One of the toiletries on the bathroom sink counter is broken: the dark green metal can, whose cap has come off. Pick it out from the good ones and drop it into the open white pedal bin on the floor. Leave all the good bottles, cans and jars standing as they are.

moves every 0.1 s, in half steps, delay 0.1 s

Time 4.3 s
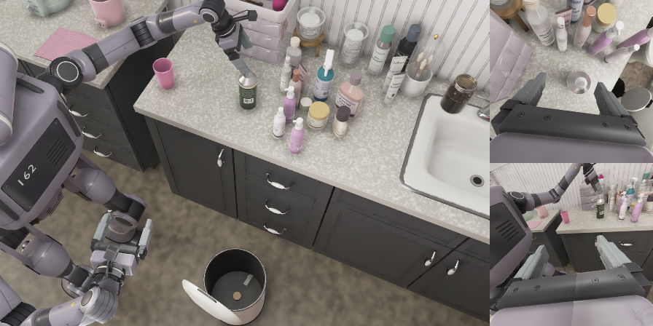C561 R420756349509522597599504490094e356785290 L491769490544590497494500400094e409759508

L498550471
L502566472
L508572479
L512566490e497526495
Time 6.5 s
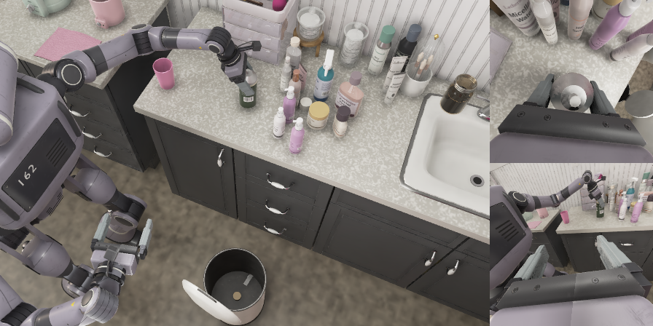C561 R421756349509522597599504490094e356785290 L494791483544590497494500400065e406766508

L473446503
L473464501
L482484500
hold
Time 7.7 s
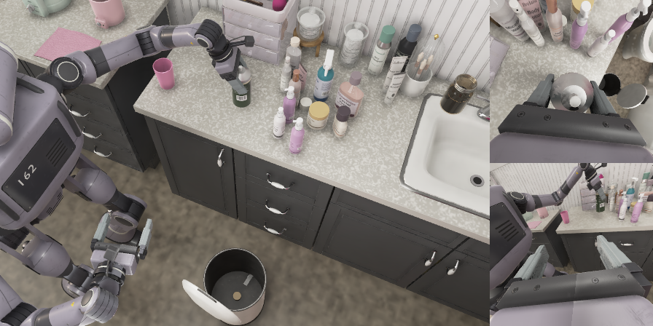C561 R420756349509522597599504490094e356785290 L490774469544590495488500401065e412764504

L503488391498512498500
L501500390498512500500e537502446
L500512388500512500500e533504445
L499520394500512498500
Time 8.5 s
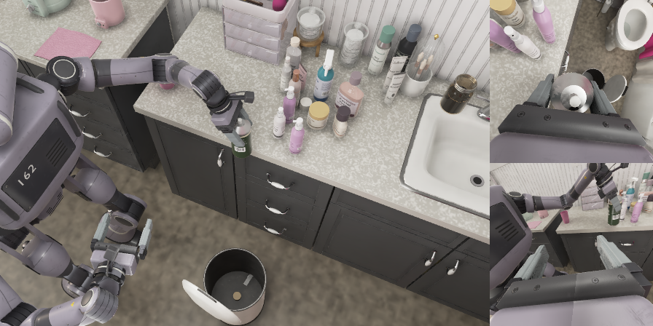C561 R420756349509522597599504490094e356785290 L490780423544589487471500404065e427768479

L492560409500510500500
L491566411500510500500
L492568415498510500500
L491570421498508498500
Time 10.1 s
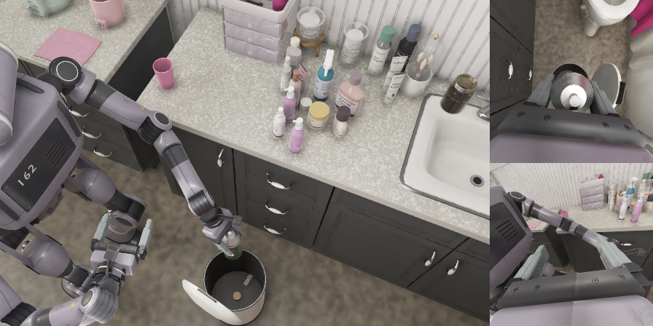C561 R420756349509522597599504490094e356785290 L482850365542587476451500413065e419791439

L494554487e489498471
L497534493498502498500e494504480
L496516497
L500506502500500500500
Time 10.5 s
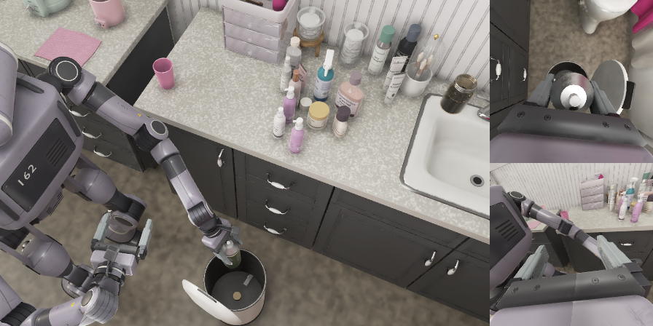C561 R420756349509522597599504490094e356784290 L481860362543587475449500414065e417791432

hold
hold
hold
R500504500 L500502500
R500512500e500514500 L500510500e502512500
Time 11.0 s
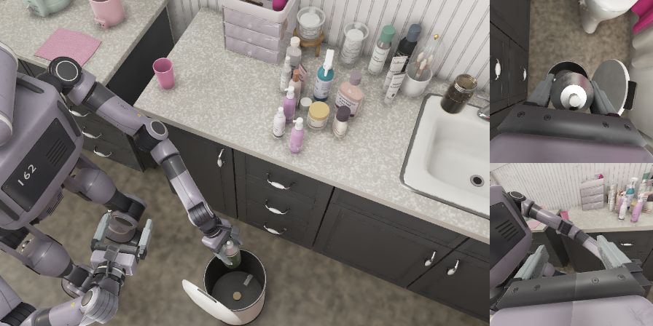C561 R420756349509522597599504490094e356785290 L481861363542587475450500414065e417791432

R500524500e500524500 L500522500e502524502
R500532500e502534500 L500530500e502534502
R500538500e500538500 L500536500e500538500
R500546500e498544500 L500546500e498542498
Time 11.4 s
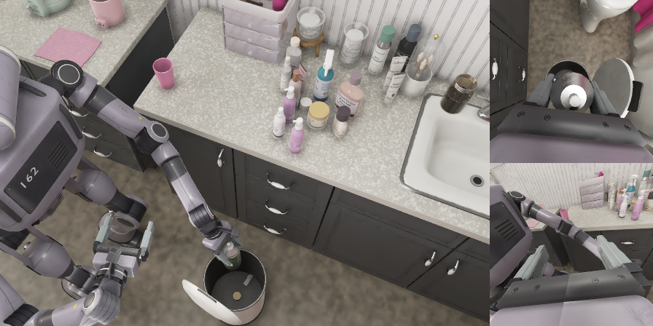C561 R421760349509522597599504490094e356789291 L481865363542587475450500414065e417795432

R500550500e496546499 L500550500e497542495
R500546500e498544500 L500544500e498542498
R498544500e500544500 L498542500e500542500
R500542500e500542500 L498542500e500542500
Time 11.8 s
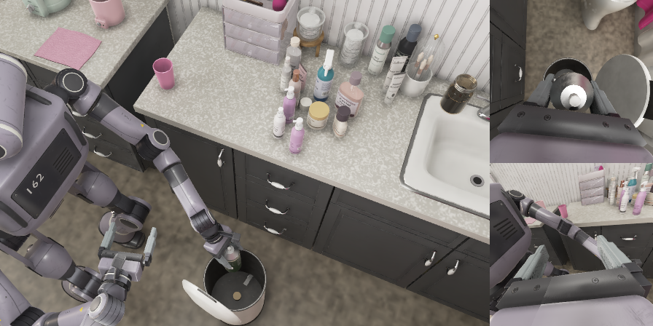C561 R421770349509522597599504490094e355798291 L481875363542587475450500414065e417804431

R500540500e500542500 L500540500e502542500
R500540502e502542500 L500538500e502542500
R498542502e500542500 L500540500e500542500
R500542500e500540500 L500540500e500540500
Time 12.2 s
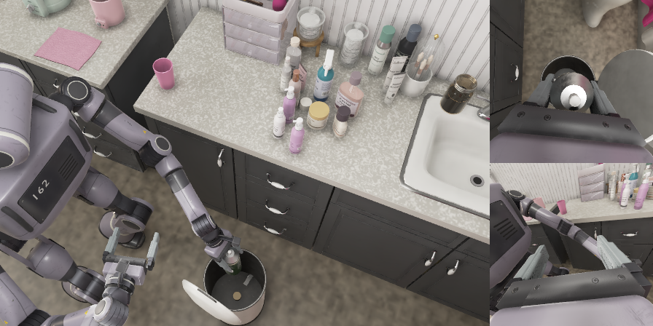C561 R421779349509522597599504490094e355808291 L481884363542587475450500414065e417813431

R500540500e500540500 L500538500e502540500
R500538500e502538500 L500536500e502540502
R500540500e500540500 L500538500e500540500
R500540500e500540500 L500540500e500542500
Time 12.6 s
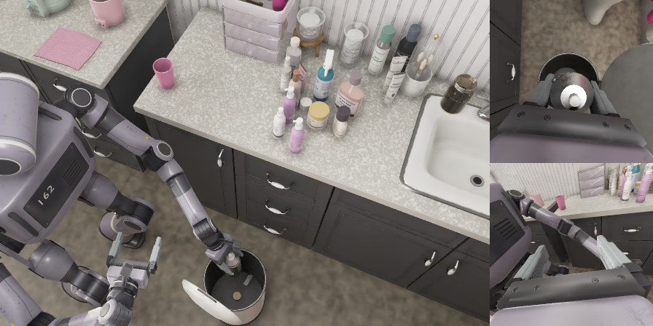C561 R420788349509522597599504490094e355816291 L481893363542587475450500414065e417822431

R500540500e500540500 L500538500e502540502
R498538500e500540500 L500536500e502540502
R500540500e500540500 L500538500e500540500
R500538500e500540500 L500538500e500540500
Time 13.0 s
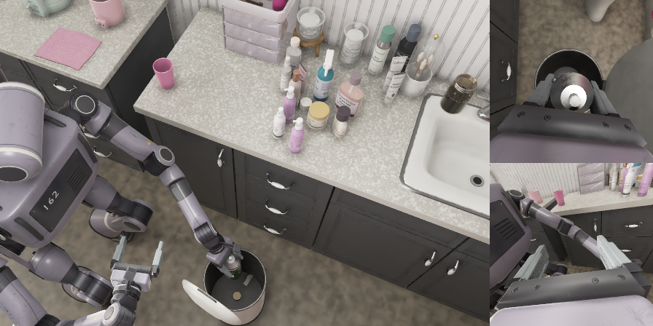C561 R420797349509522597599504490094e355825291 L481902363542587475450500414065e417830431

R500538500e500540500 L500538500e502540502
R500542500e500542500 L500540500e502542500
R500542500e500542500 L500540500e500542502
R500540500e500540500 L500540500e500542500
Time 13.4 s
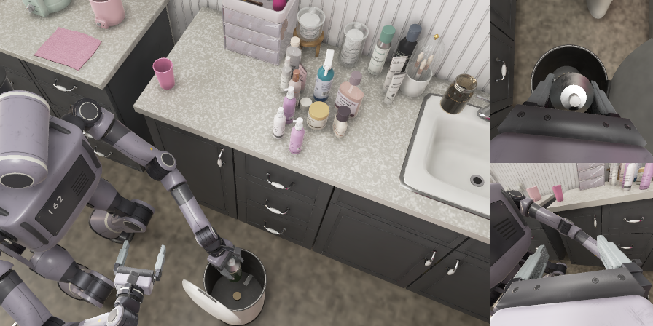C561 R420805349509522597599504490094e355833291 L481910363542587475450500414065e417839431

R498540500e500540500 L500538500e500540500
R500540500e500540500 L500538500e500540500
R500540500e500540500 L500538500e502540502
R500536500e502538498 L500534500e503540505
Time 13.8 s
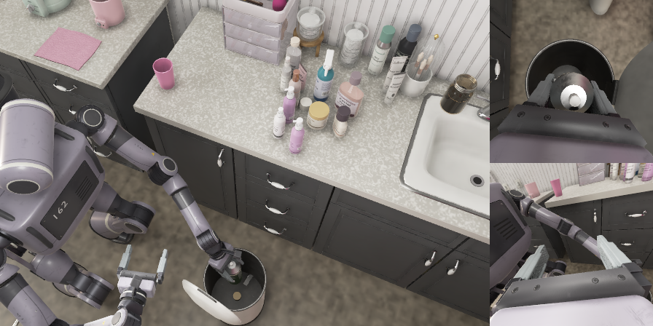C561 R420814349509522597599504490094e355842291 L481919363542587475450500414065e416848431

R500528500e504536499 L500526500e504540509
R500520500e504526499 L500518500e503530507
L500508500
hold
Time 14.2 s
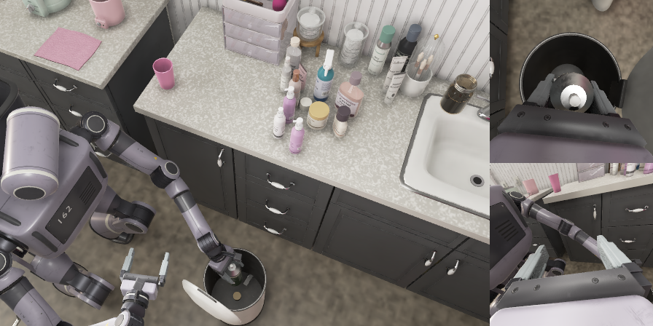C561 R421820349509522597599504489094e356849290 L481925363542587475450500414065e417856432

hold
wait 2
L500500500500500500529
hold
hold
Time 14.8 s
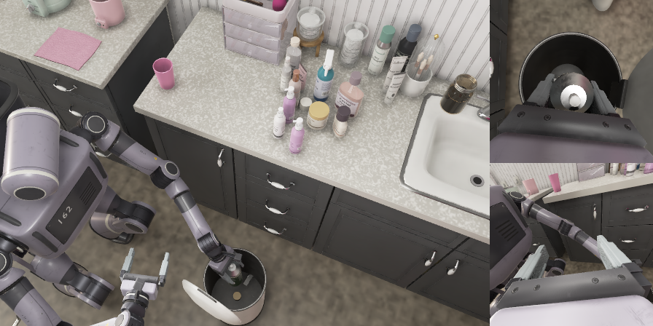C561 R420820349509522597599504490094e356849290 L481926363542587476450500414065e417856432

hold
hold
hold
hold
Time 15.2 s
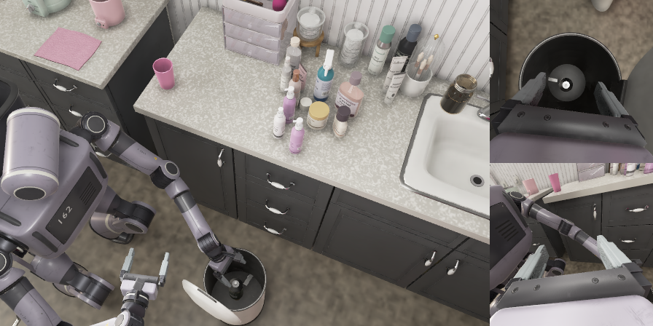C561 R420820349509522597599504490094e356849290 L481925363542587475450500414094e417856432

L502492498
L507476495
L514450493
L518432491
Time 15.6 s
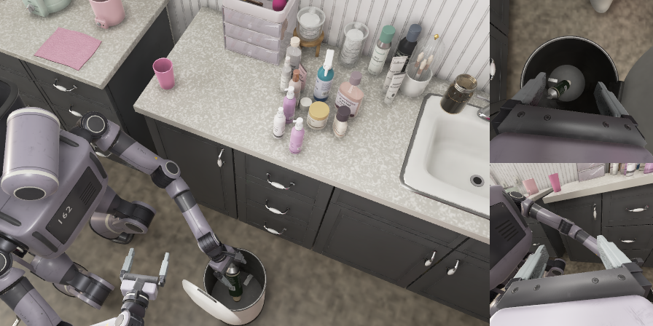C561 R420820349509522597599504490094e356849290 L482922362542587475450500414094e418855432

L523418488
L525412487
L525408485
L523412486
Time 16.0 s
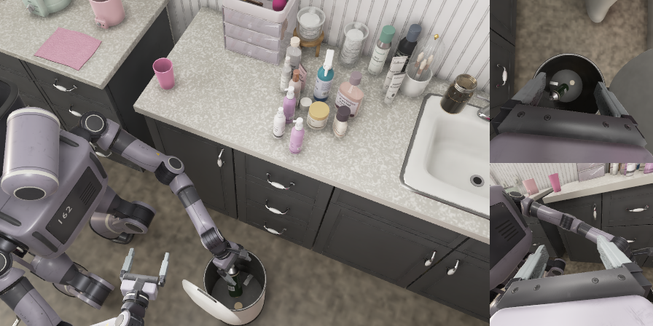C561 R420820349509522597599504490094e356849290 L487904359542587475450500414094e422849432

L521424488
L516438489
L514452493
L509468496
